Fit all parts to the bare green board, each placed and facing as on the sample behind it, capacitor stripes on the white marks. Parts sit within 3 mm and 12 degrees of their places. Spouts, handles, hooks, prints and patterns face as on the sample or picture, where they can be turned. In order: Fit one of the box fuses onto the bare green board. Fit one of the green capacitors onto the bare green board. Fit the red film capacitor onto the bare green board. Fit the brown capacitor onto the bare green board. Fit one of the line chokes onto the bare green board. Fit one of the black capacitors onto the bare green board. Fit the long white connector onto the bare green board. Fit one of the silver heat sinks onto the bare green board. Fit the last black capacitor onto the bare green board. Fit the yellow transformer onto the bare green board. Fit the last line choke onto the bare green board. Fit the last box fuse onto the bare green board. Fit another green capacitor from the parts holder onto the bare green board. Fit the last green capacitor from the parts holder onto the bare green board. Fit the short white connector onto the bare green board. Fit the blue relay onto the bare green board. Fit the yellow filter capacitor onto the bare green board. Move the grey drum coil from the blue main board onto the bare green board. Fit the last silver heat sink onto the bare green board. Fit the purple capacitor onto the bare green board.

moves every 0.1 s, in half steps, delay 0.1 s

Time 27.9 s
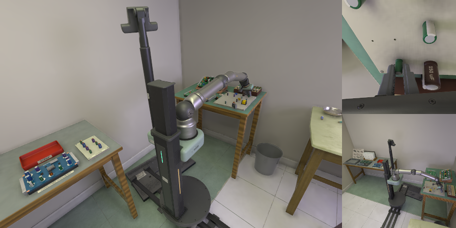C528 R674642588547586521434518573013e581579514

R490492510
hold
hold
hold
R490492508
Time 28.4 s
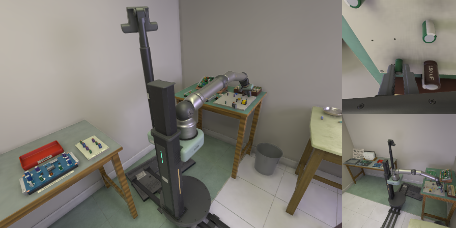C528 R674642588547586521434518573012e581579514

hold
R488492508
hold
hold
R488492508
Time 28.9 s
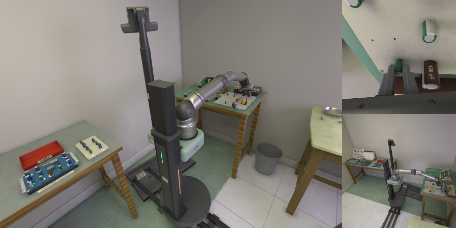C528 R674642588547586521434518573012e581579514

hold
R488490508
hold
hold
R490490508
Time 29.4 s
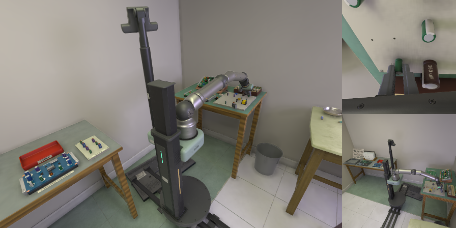C528 R674642588547586521434518573012e581579514

hold
hold
hold
hold
hold
hold
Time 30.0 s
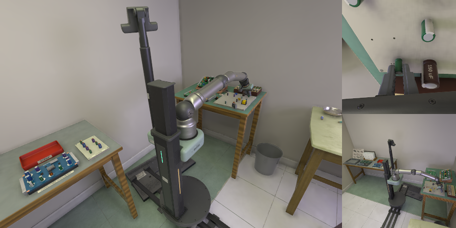C528 R674642588547586521434518573012e581579514

hold
hold
hold
hold
hold
R491490506
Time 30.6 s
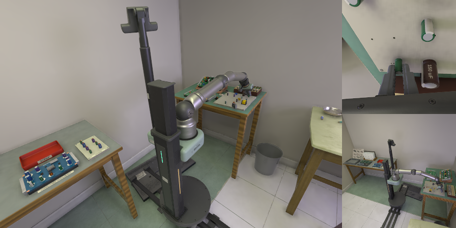C528 R674642588547586520434519573012e581579514

hold
hold
R491490506
hold
R491490506
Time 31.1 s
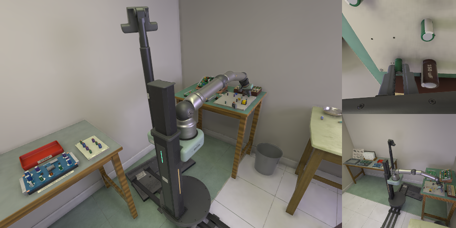C528 R674642588548586520434519573011e581579514

hold
hold
hold
R491490506
hold
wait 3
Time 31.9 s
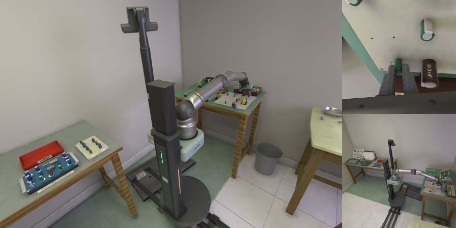C528 R673641588548585520434520573011e580579514

hold
hold
hold
R496498499517498516500
R501502494531498529510
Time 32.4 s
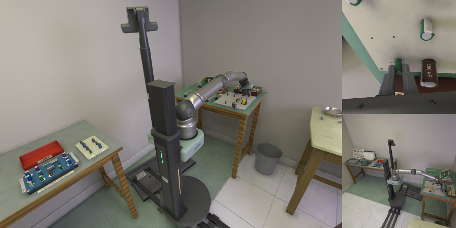C528 R673641588547586521434518573011e580579514

R504512491522500523507
hold
hold
hold
R500508498
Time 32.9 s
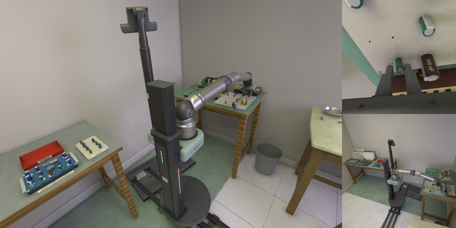C528 R674641588536587533433500574018e585579508

R498510498
R500508500
R500502500500500500482
hold
hold
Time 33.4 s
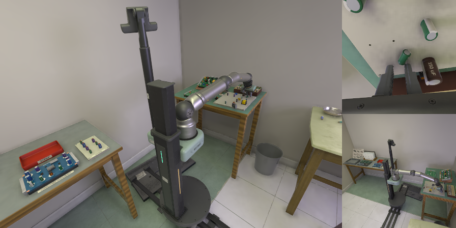C528 R674643588536587533433499574004e585580508

hold
hold
hold
hold
hold
R500498502495500495500
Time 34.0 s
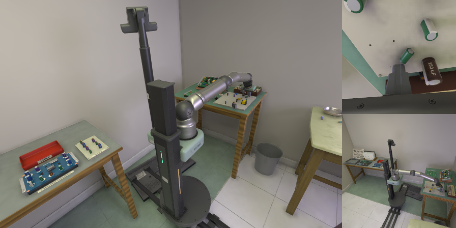C528 R674643587536587533433499574000e585580508

R497496504492500490500
R495496505490500490500
R495496503488500489500
R497498504488500489500
R497496504488500489500
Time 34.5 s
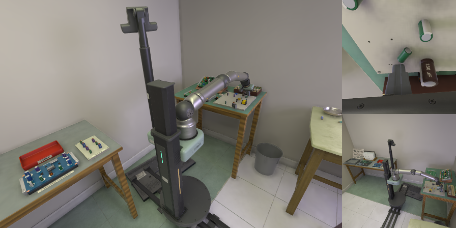C528 R673642589543586526433512573000e582578512

R498498502491500492500
hold
R500498500
R500500502498500500500
hold
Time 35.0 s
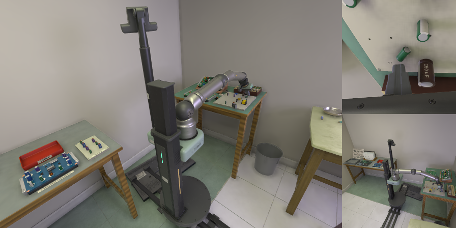C528 R672641589547585521434518573000e580578514

R500500500
hold
hold
R498488498504506499500
R494476497509514498500
R487476495520530494500
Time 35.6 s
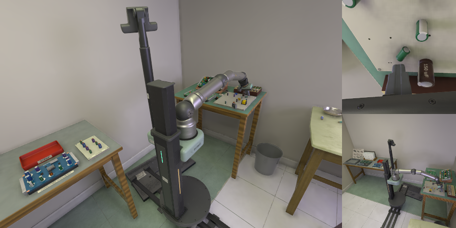C528 R672640589548585521435518574000e580577514

R481490492526544491500e460430508
R480498488529550487500e444444524
R482506488528548483523e435466540
R485506491519534485500e446486538
R493502495510518492500e466498526
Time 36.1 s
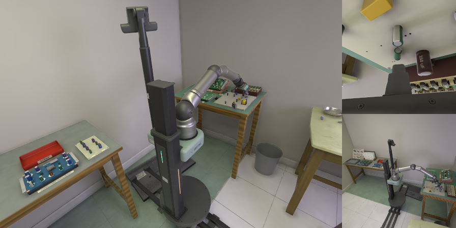C528 R668638586565574518470503595002e567562519

R498502498503508496500
hold
hold
R500500500
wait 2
R500514500
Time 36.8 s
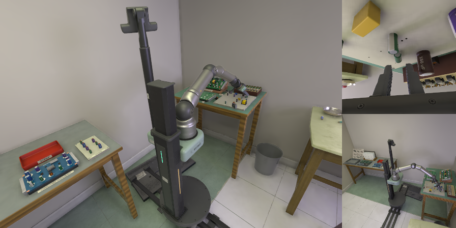C528 R667638586569571515478500598023e563562523

R498526500
R498526500
R500516500
R500508500
R500502500
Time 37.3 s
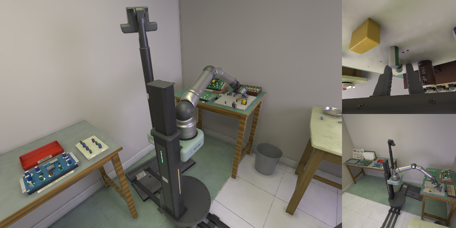C528 R667643586569571515478500597023e563564524

hold
R502500500502500500477
hold
R500500500500500500500
hold
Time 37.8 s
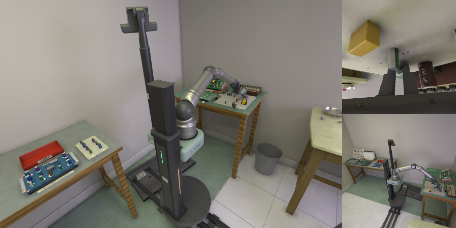C528 R667644586569571516478500598011e563564524

hold
hold
R496484499500502502500
R488468500499506506500
R459458502497520518500
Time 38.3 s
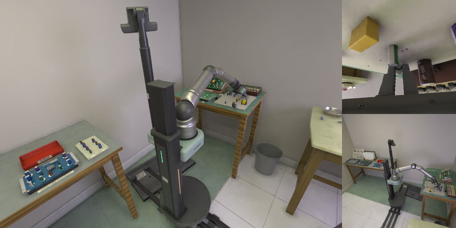C528 R666641586568572515479500598011e563563524

R428456504496536532500
R403468507498548542500
R390486509503554549500
R386498512508556553500
R387500513512556551500
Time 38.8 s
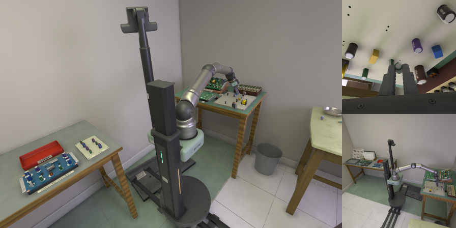C528 R643633588540591494519499598011e561562524

R391502517519558551500
R394504522523558549500
R397504527528556544500
R400506529535558541500
R404506534539558538500
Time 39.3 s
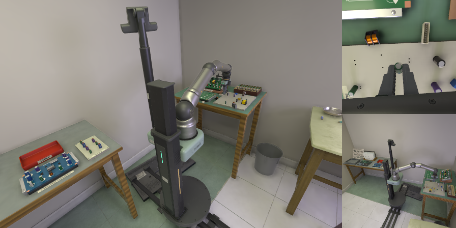C528 R613634594495600506567499574011e562558522

R409506539542558533500
R412508546546558527500
R413508548546556523500
R420508545548554517500
R429506541545550511500e533478447
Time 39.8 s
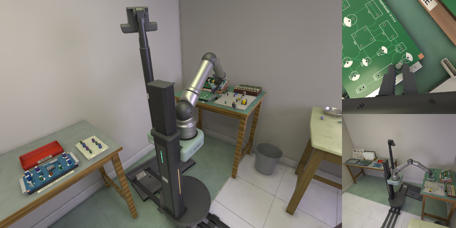C528 R588636606485583553596500528011e558540510

R452506527529536506500
R477504514516520501500
R489502506
R498500500502502500500
hold
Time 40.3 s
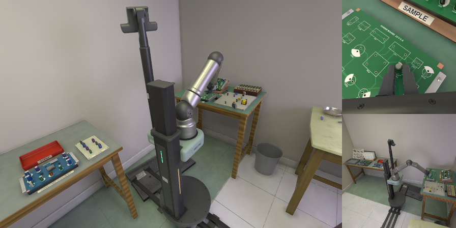C528 R579637611497570571600500505011e566539501

hold
R500504500500502500500
R500508502500506500500
R498510502
R498510500500502500500
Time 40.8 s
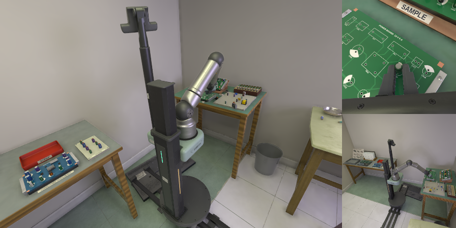C528 R579638612499570571600500502011e567539501

R500510500
R500508500
R502504500
hold
R500500500
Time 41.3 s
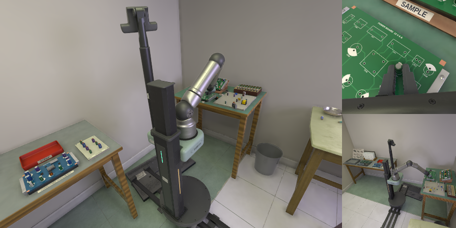C528 R579640612499570571600500502011e568541501

hold
hold
R500504500
R500508500
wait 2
R500502500500500500510
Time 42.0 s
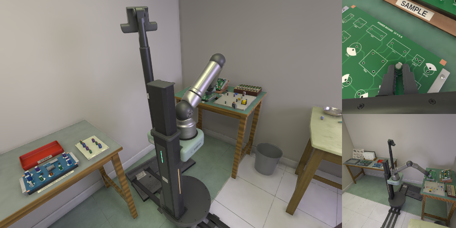C528 R579641612499570571600500502011e569542501

R500502500500500500508
hold
hold
hold
hold
R500486500
